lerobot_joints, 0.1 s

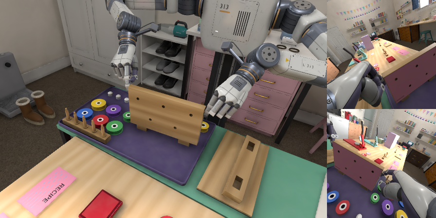R joints 79 75 -86 122 60 -43 55, 525 -240 139, 10 29 -95, 98 14 15, 0, tips 32 78 95, 29 112 120, 5 40 64, -10 38 59, -22 37 55. L joints 67 41 -72 116 34 -61 75, 579 48 153, 21 -36 -91, -96 12 -27, 0, tips 21 -44 80, 17 -47 124, 6 -44 74, -10 -40 66, -22 -39 60. Torso joints 645. Base. Camera 1086 122 535, -73 -31 -60, -43 90 6
{"right_j1.pos": 79.1, "right_j2.pos": 74.9, "right_j3.pos": -85.6, "right_j4.pos": 122.4, "right_j5.pos": 60.4, "right_j6.pos": -43.2, "right_j7.pos": 54.8, "right_grip.pos": 0, "right_thumb_x.pos": 32.4, "right_thumb_y.pos": 78.3, "right_thumb_z.pos": 94.9, "right_index_x.pos": 28.8, "right_index_y.pos": 111.9, "right_index_z.pos": 120.1, "right_middle_x.pos": 5.5, "right_middle_y.pos": 40.2, "right_middle_z.pos": 64.1, "right_ring_x.pos": -9.8, "right_ring_y.pos": 37.8, "right_ring_z.pos": 59.0, "right_little_x.pos": -21.8, "right_little_y.pos": 37.2, "right_little_z.pos": 54.6, "left_j1.pos": 67.1, "left_j2.pos": 41.5, "left_j3.pos": -71.5, "left_j4.pos": 116.1, "left_j5.pos": 34.0, "left_j6.pos": -61.4, "left_j7.pos": 75.3, "left_grip.pos": 0, "left_thumb_x.pos": 21.3, "left_thumb_y.pos": -44.1, "left_thumb_z.pos": 80.2, "left_index_x.pos": 17.4, "left_index_y.pos": -46.6, "left_index_z.pos": 124.1, "left_middle_x.pos": 6.0, "left_middle_y.pos": -43.6, "left_middle_z.pos": 74.2, "left_ring_x.pos": -9.8, "left_ring_y.pos": -40.3, "left_ring_z.pos": 66.1, "left_little_x.pos": -22.3, "left_little_y.pos": -38.5, "left_little_z.pos": 59.7, "t1.pos": 645.1, "forward.pos": 0.0, "left.pos": 0.0, "turn_left.pos": 0.0}

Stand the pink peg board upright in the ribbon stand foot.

{"right_j1.pos": 79.3, "right_j2.pos": 74.2, "right_j3.pos": -85.8, "right_j4.pos": 122.1, "right_j5.pos": 62.3, "right_j6.pos": -42.7, "right_j7.pos": 52.1, "right_grip.pos": 0, "right_thumb_x.pos": 32.8, "right_thumb_y.pos": 77.8, "right_thumb_z.pos": 95.2, "right_index_x.pos": 42.5, "right_index_y.pos": 110.8, "right_index_z.pos": 119.1, "right_middle_x.pos": 5.5, "right_middle_y.pos": 40.2, "right_middle_z.pos": 64.0, "right_ring_x.pos": -9.8, "right_ring_y.pos": 37.8, "right_ring_z.pos": 59.2, "right_little_x.pos": -21.6, "right_little_y.pos": 37.2, "right_little_z.pos": 54.5, "left_j1.pos": 66.9, "left_j2.pos": 40.9, "left_j3.pos": -71.7, "left_j4.pos": 115.9, "left_j5.pos": 34.1, "left_j6.pos": -60.9, "left_j7.pos": 75.4, "left_grip.pos": 0, "left_thumb_x.pos": 21.9, "left_thumb_y.pos": -44.6, "left_thumb_z.pos": 80.1, "left_index_x.pos": 17.4, "left_index_y.pos": -46.9, "left_index_z.pos": 124.5, "left_middle_x.pos": 6.0, "left_middle_y.pos": -44.0, "left_middle_z.pos": 74.2, "left_ring_x.pos": -9.8, "left_ring_y.pos": -40.4, "left_ring_z.pos": 66.1, "left_little_x.pos": -22.3, "left_little_y.pos": -38.5, "left_little_z.pos": 59.6, "t1.pos": 644.7, "forward.pos": 0.0, "left.pos": 0.2, "turn_left.pos": 0.0}
